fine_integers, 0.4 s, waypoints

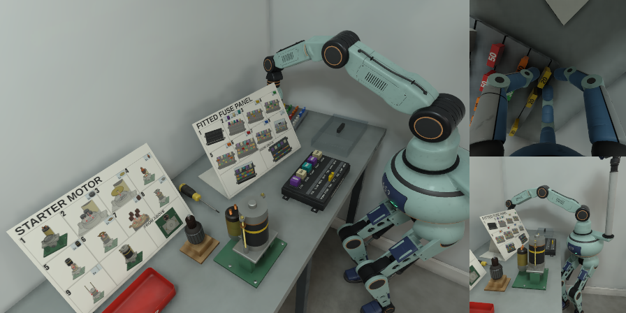R 366 -514 42, 9 12 -99, 79 -61 0, 25, tips 0 -22 147, 17 10 147, -17 10 147. Base. Camera 651 717 774, -5 -80 -60, -99 14 -10
36594,-51399,4184,-27524,-13440,-2101,2455,0,-2234,14666,1688,956,14655,-1653,954,14660,0,0,0

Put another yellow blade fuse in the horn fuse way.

36593,-51409,4196,-27530,-13441,-2098,1039,0,-1389,14672,969,541,14669,-934,540,14675,-3,-17,3
